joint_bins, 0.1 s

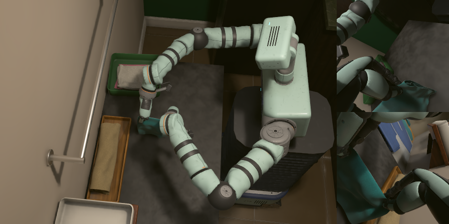R joints 101 18 -57 61 108 -74 -10, 588 145 141, 24 3 -97, 4 100 4, 0, tips 12 27 105, 20 37 104, 5 39 106. L joints 92 77 -66 112 138 -67 -24, 474 139 140, 13 -3 -99, 3 100 -3, 0, tips 12 -31 104, 17 -41 105, 4 -41 104. Torso joints 182. Base. Camera 445 797 1471, 3 -46 -89, -100 -9 2

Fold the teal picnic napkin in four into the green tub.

129 129 129 128 128 127 127 0 128 128 128 128 128 128 128 128 128 130 128 129 127 129 127 129 0 128 128 128 128 128 128 128 128 128 128 128 128 128
